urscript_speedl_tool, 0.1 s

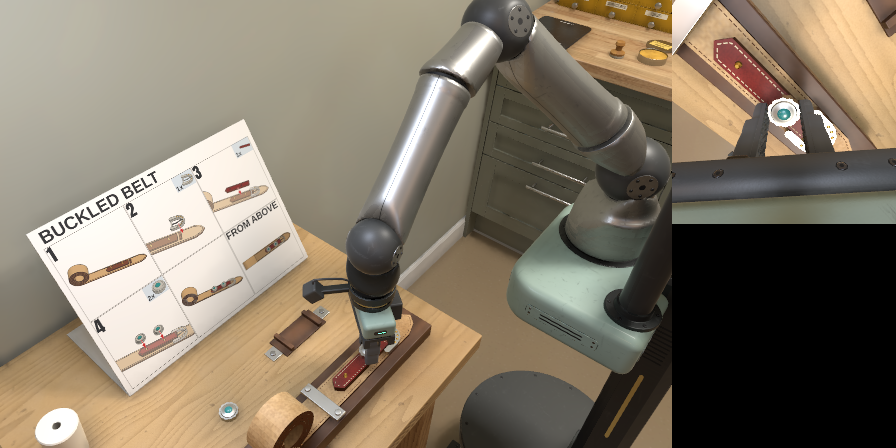R 52 759 571, 0 100 0, -19 0 98, 29. Camera 818, 0 66 75, 100 0 0

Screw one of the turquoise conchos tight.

speedl(in_tool([0.000, 0.000, 0.000, 0.01, 0.00, 2.07]), a=5)
rq_move(255)
